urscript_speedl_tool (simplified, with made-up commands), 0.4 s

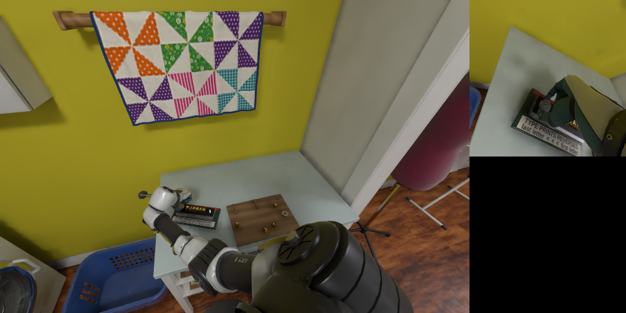R -254 713 516, 0 100 1, 16 -1 99, 14, tips 20 28 124, 15 69 125, 6 44 74, -10 41 66, -21 39 60. Base. Head -50 39. Camera 771, 0 63 78, 100 0 0

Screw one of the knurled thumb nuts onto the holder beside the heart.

speedl(in_tool([-0.004, 0.002, -0.028, 0.00, 0.00, 0.00]), a=5)
rq_move(193)
set_thumb([-0.009, -0.028, 0.001])
set_index([0.001, 0.020, 0.000])
set_middle([0.000, 0.000, 0.000])
set_ring([0.000, 0.000, 0.000])
set_little([0.000, 0.000, 0.000])
set_base([0.000, 0.000, 0.000])
set_head([0.00, 0.00])
